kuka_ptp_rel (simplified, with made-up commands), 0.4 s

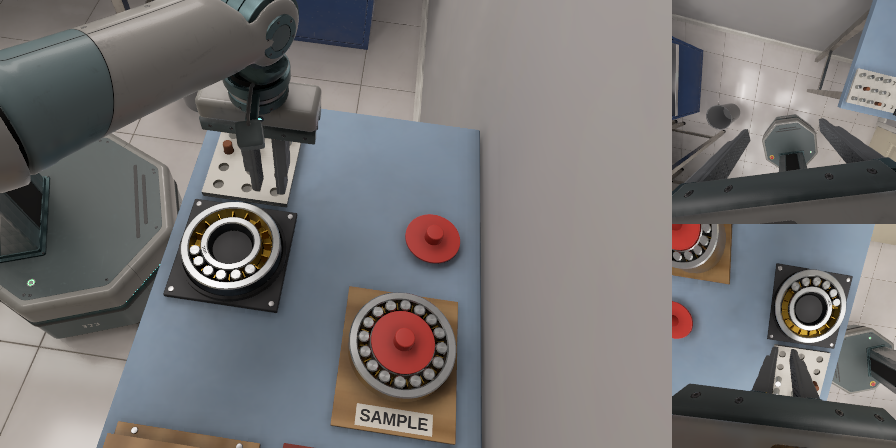R joints 104 70 -114 107 -89 79 -33, 534 -465 61, 0 0 -100, -93 36 0, 22. L joints 109 16 -90 103 -71 91 -93, 520 -14 252, 0 0 -100, 0 -100 0, 128. Torso joints 693. Camera 511 -854 620, 15 48 -87, 97 -23 4

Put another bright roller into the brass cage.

R: PTP_REL {A1 -0.96, A2 -6.53, A3 -1.04, A4 -0.37, A5 0.21, A6 -2.70, A7 5.87}
L: PTP_REL {A1 0.08, A2 -0.08, A3 0.03, A4 0.04, A5 0.05, A6 0.02, A7 0.12}
